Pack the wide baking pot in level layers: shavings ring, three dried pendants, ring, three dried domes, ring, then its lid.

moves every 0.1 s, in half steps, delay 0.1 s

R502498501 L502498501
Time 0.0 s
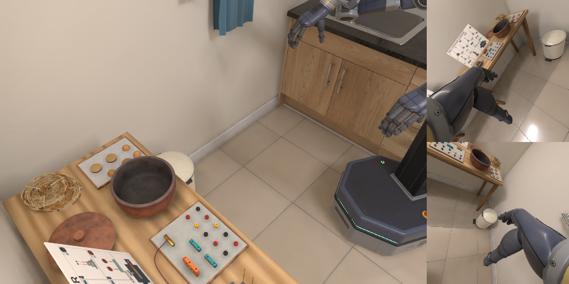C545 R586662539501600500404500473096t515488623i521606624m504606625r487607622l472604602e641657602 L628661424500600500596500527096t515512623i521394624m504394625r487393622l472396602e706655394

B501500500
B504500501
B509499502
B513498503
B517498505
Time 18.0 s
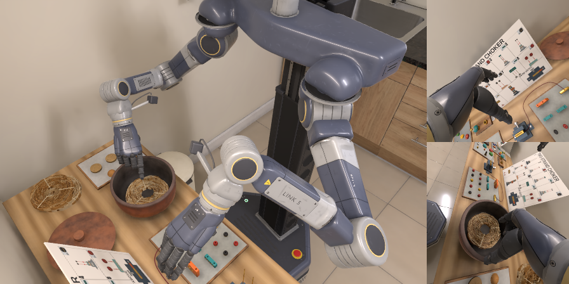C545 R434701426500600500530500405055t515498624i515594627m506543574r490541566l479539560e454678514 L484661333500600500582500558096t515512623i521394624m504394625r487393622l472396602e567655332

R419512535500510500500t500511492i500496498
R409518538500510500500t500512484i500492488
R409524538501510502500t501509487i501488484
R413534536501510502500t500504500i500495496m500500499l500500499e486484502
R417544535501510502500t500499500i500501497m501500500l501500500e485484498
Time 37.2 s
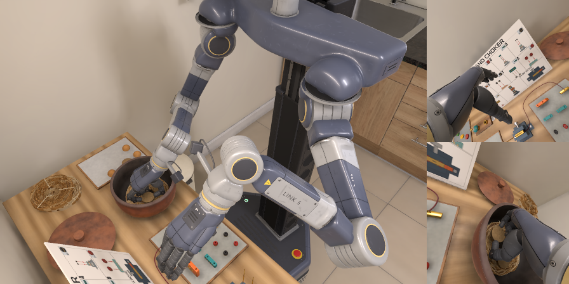C545 R445723405500600500406500466021t517522607i517572608m506545563r490543556l478542551e473696490 L484661333500600500582500558096t515512623i521394624m504394625r487393622l472396602e567655332

hold
R501502502
hold
hold
R501500504t500504499i501495498
Rt500501500i500498500
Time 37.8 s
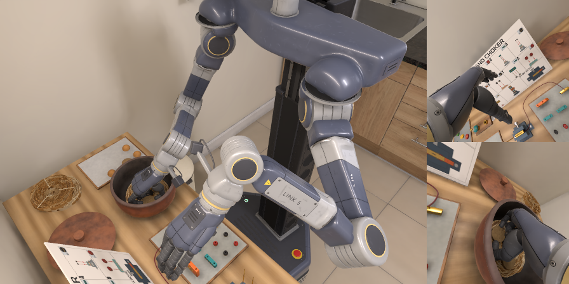C545 R445725405500600500406500466021t517522607i517572608m507545563r490543556l478542551e474696490 L484661333500600500582500558096t515512623i521394624m504394625r487393622l472396602e567655332

R501498502t500499500i500501500
R501492502t500498500i500502500
R501476502t499497500i500503500
R499458504t498496501i500504500
R488444524t499496500i499504500m500499505r500498504l501498502e478490502
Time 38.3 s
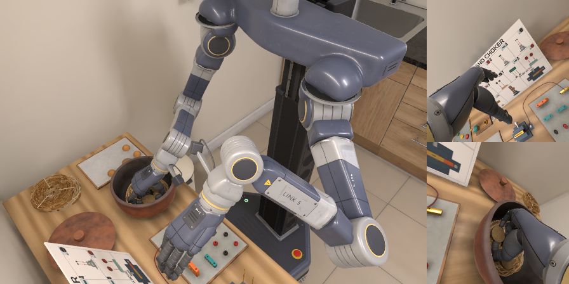C545 R445722405500600500406500466026t516519607i517575608m507545563r490543556l478542551e472695489 L484661333500600500582500558096t515512623i521394624m504394625r487393622l472396602e567655332

R477438549t500498500m500500506r500499503l501497503
R463446572m500500506r500498507l500498505
R455458587500502500500m500500506r500500504
R453470593502504499500m500499505r500499503e531506547
R451480596502504499500r500500502l501500502e535506546
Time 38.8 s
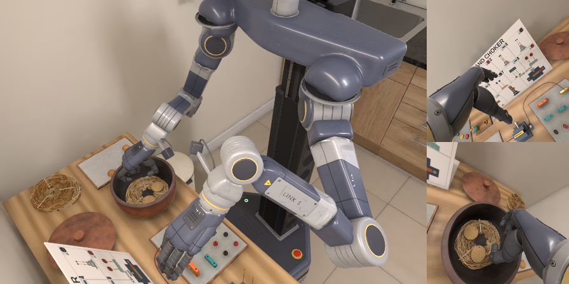C545 R436708422500600499406500467030t516516607i516578608m507544572r490541562l478539556e476696499 L484661333500600500582500558096t515512623i521394624m504394625r487393622l472396602e567655332

R448494593500504500500r500500502e549508538
R449510588500506500500r500500502e560510526
R456538576502508499500r500500502l500500502e572512510
R461562560502510499500e575512494
R470560540501510502500r500499501e553508495
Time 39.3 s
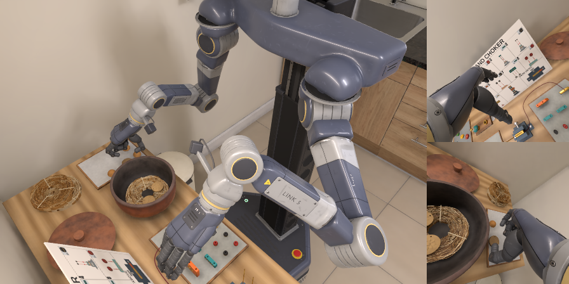C545 R423712444501600500404501472029t516516607i516578608m506543574r490541565l479539559e494699504 L484660333500600500582500558096t515512623i521394624m504394625r487393622l472396602e567655332

R480544525501508502500e519498515
R491524513e495494525
R498508507500502500500e489494520
Re493496511
hold
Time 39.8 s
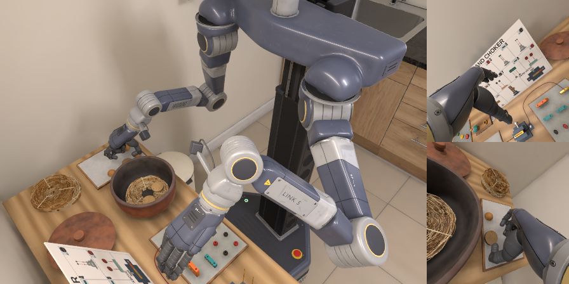C545 R419720449500600500403500477029t516516607i516578608m506543574r490540566l479539559e495698508 L483661333500600500582500558096t515512623i521394624m504394625r487393622l472396602e567655332

hold
hold
R503518503t500499500e496494520
R505534503e489486539
R504540505e484482544
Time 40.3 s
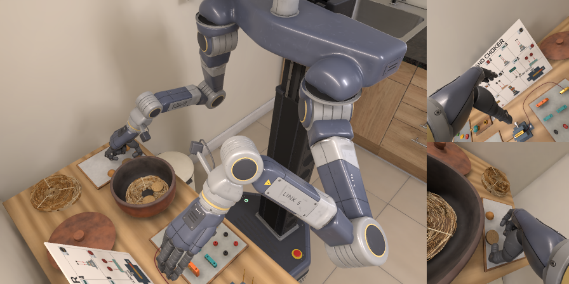C545 R419724449500600500403500477030t516515607i516578608m506543574r490540566l479539559e494696513 L484661333500600500582500558096t515512623i521394624m504394625r487393622l472396602e567655332

R503538503e482484537
R502524501e487490520
hold
hold
hold
Rt501503500i501496500
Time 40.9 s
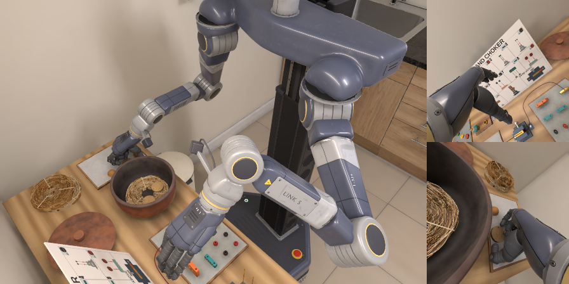C545 R419729449500600500403500477030t515516607i516578608m506543574r490540566l479539559e491694518 L484661333500600500582500558096t515512623i521394624m504394625r487393622l472396602e567655332

Rt501505499i500495500
hold
Rt501505500i500495500
Ri501495500
Rt500498500i500500501
Rt500500499i500499500
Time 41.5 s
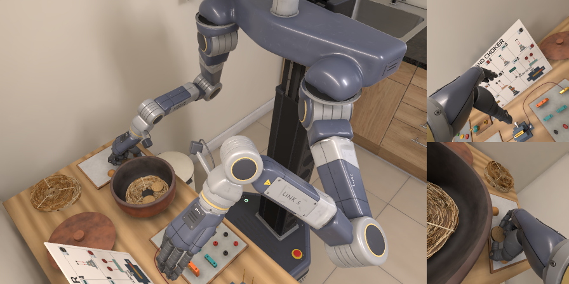C545 R419729449500600500403500477023t516520606i517573607m506543574r490540566l479539559e491694518 L484661333500600500582500558096t515512623i521394624m504394625r487393622l472396602e567655332

Rt500503499i500497499m500500497r500500497l500500498
R501500502t500506499i500495498l501500497
R502484501i501495499m500500497r500500497e483494507
R502464501500498500500t501506499i501494499m500500497r500500497l501501497e467486516
R503446495500486500500i501494499m500500497r500500497e461484518
R505440490500474500500t501506499m500500497r500500497l500500498
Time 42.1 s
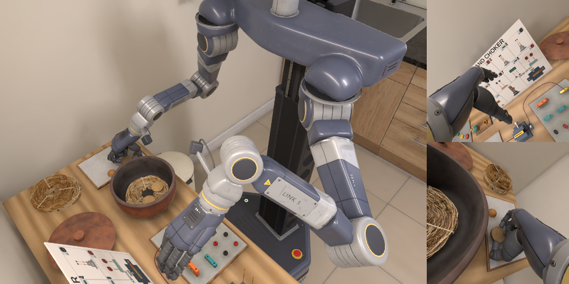C545 R420722449500600500404500473021t517521606i517572607m507543569r490540561l479540555e486692521 L483661333500600500582500558096t515512623i521394624m504394625r487393622l472396602e567655332

R507444488500466500500m500500497r500500497l500500498
R508450485500464500500i501493498m500500497l500500498
R507458483500464500500e469484509
R509464483500464500500m500500497r500501498l500501498e471484507
R511468480498462501500
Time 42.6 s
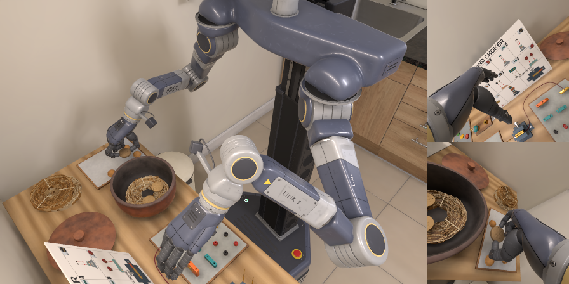C545 R421709444500600501418500443021t517521607i517571607m507543565r491540558l479540552e476687524 L483661333500600500582500558096t515512623i521394624m504394625r487393622l472396602e567655332

R514472477498462501500
R515482475500464500500i501494498m500502499r499501499l500501499
R517488472500464500500
R518494470500464500500
R519498467499464498500r500502500
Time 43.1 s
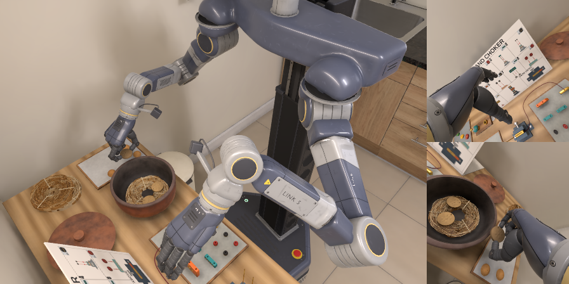C545 R425705436500600500443500418022t517521607i517571607m507545563r490541556l478542551e467681526 L483661333500600500582500558096t515512623i521394624m504394625r487393622l472396602e567655332

R521498467498464499500
R521500467498464501500
R523502466500464500500
R521502465500464500500
R521502465500464500500
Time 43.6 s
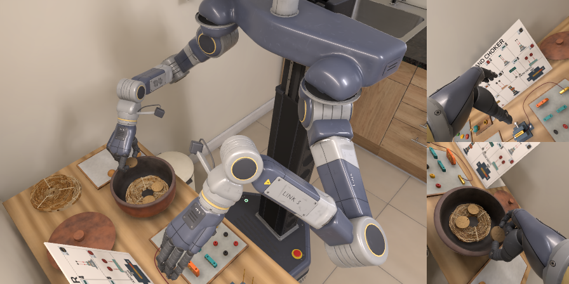C545 R431705426500600500475500403022t517521607i517571607m507545563r490543556l478542551e459677522 L484661333500600500582500558096t515512623i521394624m504394625r487393622l472396602e567655332

R521502467500466500500e465482479
R520502469498470501500e469484480
R516502476498476501500
R511502486500486500500
R505500496500494500500
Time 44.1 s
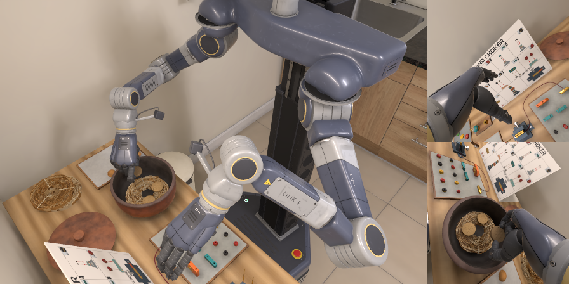C545 R435706419500600500499500400022t517521607i517571607m507545563r490543556l478542551e451674517 L483661333500600500582500558096t515512623i521394624m504394625r487393622l472396602e567655332

hold
hold
hold
R502514499
R502532499
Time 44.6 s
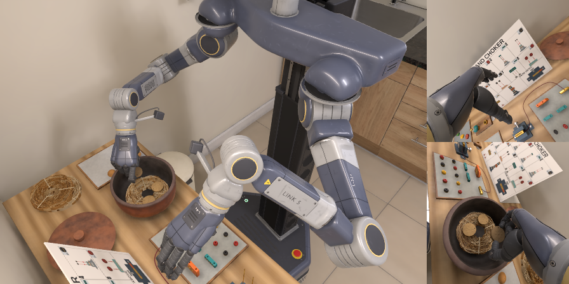C545 R435707419500600500500500400022t517521607i517571607m507545563r490543556l478542551e452674517 L484661333500600500582500558096t515512623i521394624m504394625r487393622l472396602e567655332

R501550502
R501560502
R502558501
R502546501
R501534502
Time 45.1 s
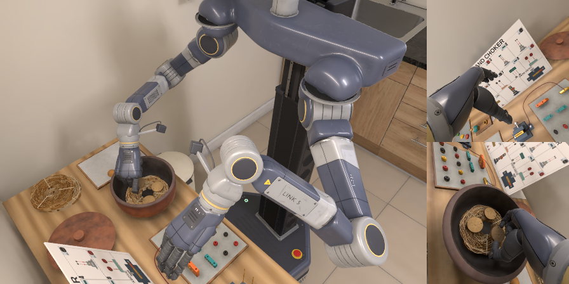C545 R435722419500600500500500400022t517521607i517571607m507545563r490543556l478542551e458680517 L484661333500600500582500558096t515512623i521394624m504394625r487393622l472396602e567655332

R500524500
R500512500
hold
hold
R502500501t500505498i500495499
Rt500502500i500498500
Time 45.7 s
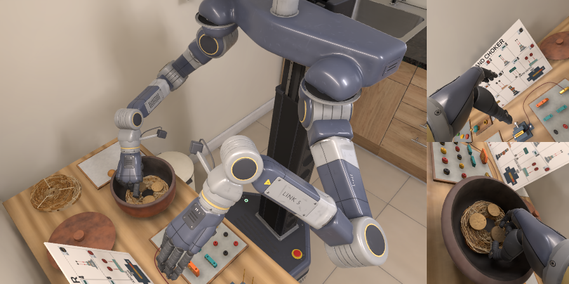C545 R435725418500600500500500400022t517521607i517571607m507545563r490543556l478542551e459681517 L484661333500600500582500558096t515512623i521394624m504394625r487393622l472396602e567655332

R502498501t500499500i500501500
R502494501t500497500i500502500
R501482502t500496500i500503500e488490502
R501468502t499496501i500504500e482484503
R502448501t499497500i499504500m500499505r500499502l500499504
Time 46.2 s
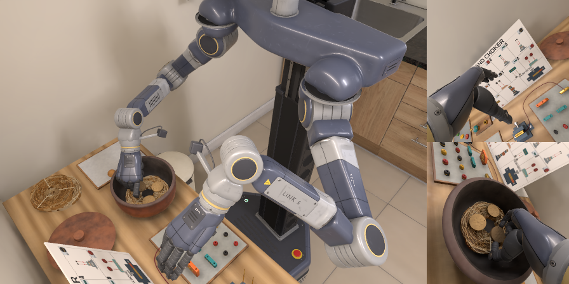C545 R435723419500600500500500400027t517518607i517574607m507545563r490543556l478542551e457679517 L483661333500600500582500558096t515512623i521394624m504394625r487393622l472396602e567655332

R501432502m500498507r500497504l500499503
R501426502m500498507r500499505l501498505
R502428501m500500506r500499503l500500503
R502442501m500500505r500500502l500500503
R501462502r500500502l500500503
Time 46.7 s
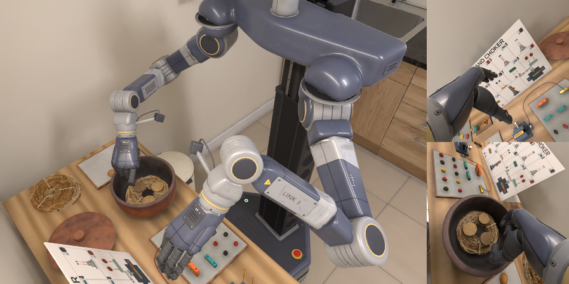C545 R435705419500600500500500400029t516516607i516577607m507544572r490541561l478540556e451673517 L484661333500600500582500558096t515512623i521394624m504394625r487393622l472396602e567655332

R502480501r500500502l500500502
R501492502r500500502
Rr500500502l501500501
Rr500500502
hold
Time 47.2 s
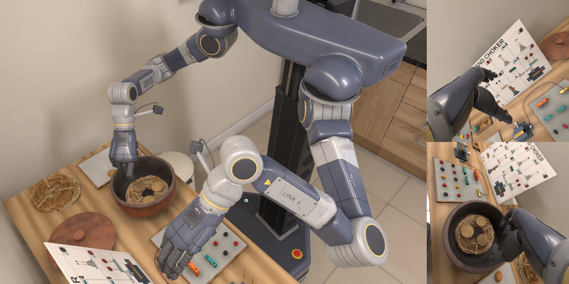C545 R435701419500600500500500400029t516516607i516577607m507543574r490541565l479540559e450672517 L483661333500600500582500558096t515512623i521394624m504394625r487393622l472396602e567655332

Rr500499501l500499501
hold
Rt501498504i500504506m499500505
Rt503491512i501512514m499502521
R502498501t499482516i503521516m498522542
Rt498478512i505522510m500555544
Rt498482504i505511503m501553528
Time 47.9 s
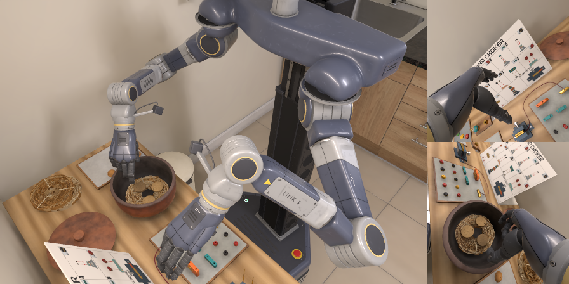C545 R435701419500600500500500400069t516498624i518600625m504565618r490540566l478539560e450672517 L483661333500600500582500558096t515512623i521394624m504394625r487393622l472396602e567655332

Ri505502501m502540508
Rt500496499i503502500m501518500
hold
hold
hold
R482500503500506500500t500513501i500492501m500492499e494492502
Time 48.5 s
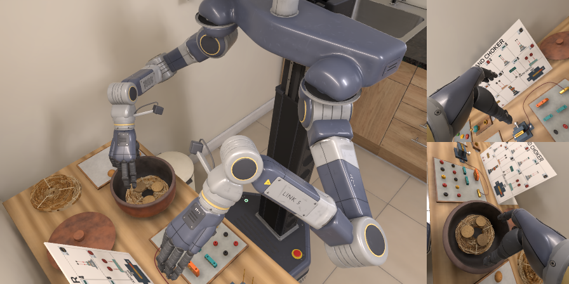C545 R435701419500600500500500400096t515488623i523605624m506606626r490540566l478539560e450672517 L483661333500600500582500558096t515512623i521394624m504394625r487393622l472396602e567655332

R458500506500512500500t500516501i500488501m500488499
R433500507500520500500t499514501i500487501m500489500
R415502509500526500500t499505500i501489500m500487501
R403506510500528500500t500502500i501500500m500498500
R401512511498528501500t500507500i500501500m500498500r500500499l501500499e484488490
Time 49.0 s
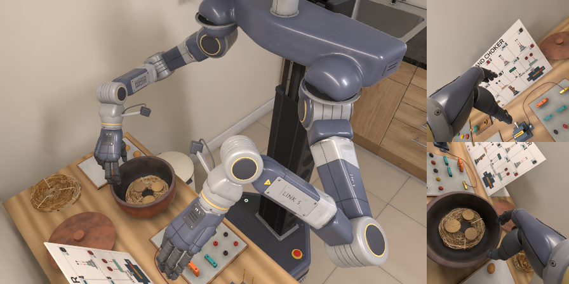C545 R418701420500600500483500401070t515504624i524589626m506590626r490540566l478539560e447670515 L483661333500600500582500558096t515512623i521394624m504394625r487393622l472396602e567655332

R401516511499530502500t500504500i500499500m500497500r500501500
R401520511501530502500i500497500m500495500
R401522511501528502500m500495500r500500501
R403524510499528502500i500497500
R407522511499528502500
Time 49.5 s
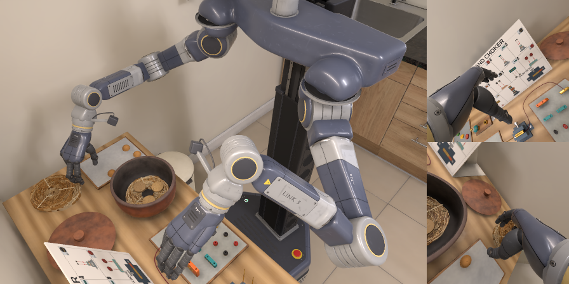C545 R390707423500600500457500410064t515508624i524589626m506586625r490540566l479539559e443667510 L483661333500600500582500558096t515512623i521394624m504394625r487393622l472396602e567655332

R413520509500526500500l500500501e478482469
R433516507500522500500t500504500i500501500m500498500r500500499l499500500e479482473
R456510505499514502500t501500500i500499500m501500500r499500500
R478504502t500499500m501500500
R494500502501502502500t500498500m500501500l501500500
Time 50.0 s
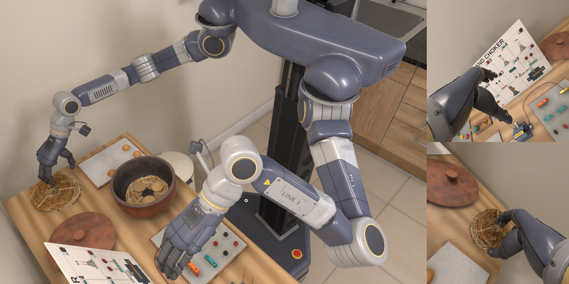C545 R372712425501600500441500419061t515510624i524586626m507585625r490540566l478539559e439664504 L483661333500600500582500558096t515512623i521394624m504394625r487393622l472396602e567655332

hold
Rr501500500
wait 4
R502498499
hold
hold
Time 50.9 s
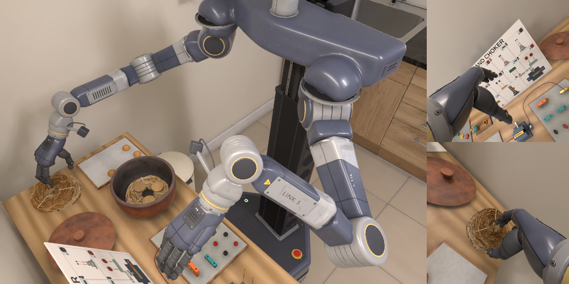C545 R371712425500600500441500420062t515508624i524585626m506585625r490540566l479539559e438664504 L483661333500600500582500558096t515512623i521394624m504394625r487393622l472396602e567655332

R502498501
hold
R502502501
R500520500
R498538499
R498544501
R501542502
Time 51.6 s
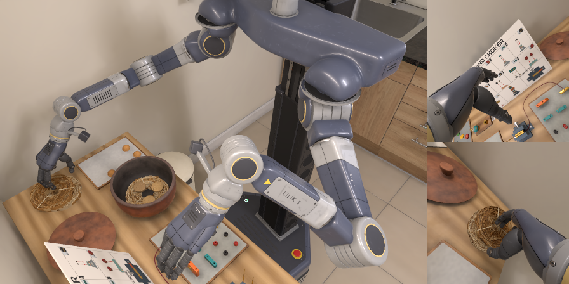C545 R371719425500600500440500420062t515508624i524585626m506585625r490540566l479539559e440667502 L483661333500600500582500558096t515512623i521394624m504394625r487393622l472396602e567655332

R502526501
hold
hold
Rt500504500i500498500m500496500
Rt500505500i500497500m500495500
Rm500495500
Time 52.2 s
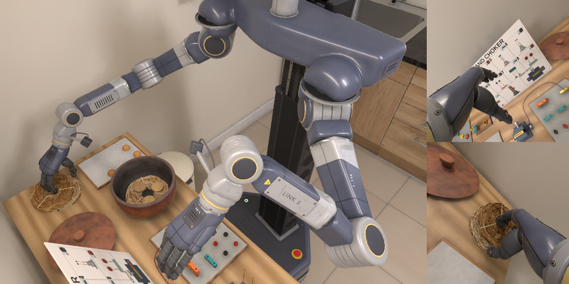C545 R371722425500600500441500420057t515511624i524584626m506582626r490540566l479539559e440668502 L483661333500600500582500558096t515512623i521394624m504394625r487393622l472396602e567655332

Rt500504500i500496500m500495500
Rt500504500i500496500m500495500
Rt500504500i500496500m500495500
Rt500504500i500495500m500495500
Rt500501500i500499500m500499500
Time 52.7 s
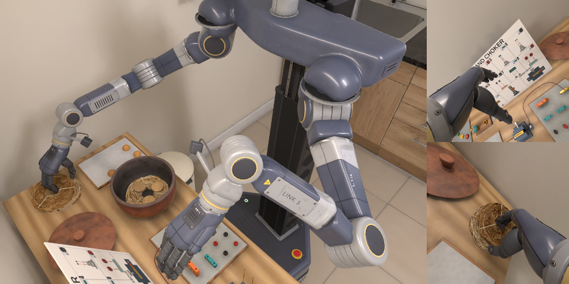C545 R371722425500600500441500420047t515515625i524579626m506576626r490540566l479539559e440668502 L483661333500600500582500558096t515512623i521394624m504394625r487393622l472396602e567655332

Rt500506499i500498499m500498499r500500499l500500499
Rt500511498i500496499m500496498r500500497l500500497
R502496499t501512498i499495499m500495498l501500497
R502480501t501512498i499493499m500493498r500500497
R506462500500498500500t501511499r500500497l501501498
R530450502500488500500l500500498e496484522
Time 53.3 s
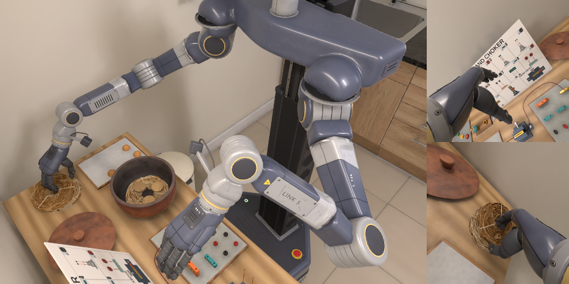C545 R371720425500600500441500420045t515517624i523578625m507576625r491540563l479539556e440667502 L483661333500600500582500558096t515512623i521394624m504394625r487393622l472396602e567655332

R556444500500476500500i500495500m499493499r500500497l500500498
R574446503500468500500r500500497l500500498
R584452502500464500500
R587458499499462498500r499501498l500501498
R589462498499462498500e509498522
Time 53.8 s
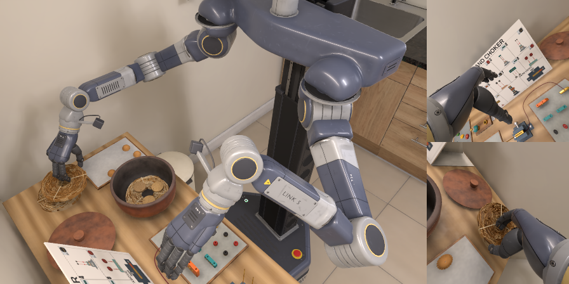C545 R388706425499600500463500407045t515516624i523577625m507576625r491540559l479539553e443667511 L484660333500600500582500558096t515512623i521394624m504394625r487393622l472396602e567655332

R590470500499462498500e508498521
R590476500499462498500r500501498l500501499
R590486500499460498500
R588494501502460499500
R587500499502462499500r500502499l500501499
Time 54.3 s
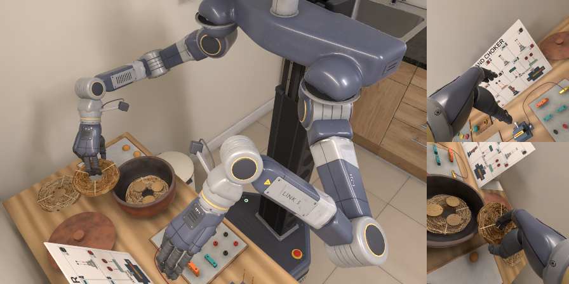C545 R412700424499600500499500400045t515516624i523577625m507576625r490541556l478541551e446668516 L483661333500600500582500558096t515512623i521394624m504394625r487393622l472396602e567655332

R587502499499462498500e508508506
R588504501499462498500e507506504
R584506500499464498500e506508500
R567506501499472498500
R546504501500480500500
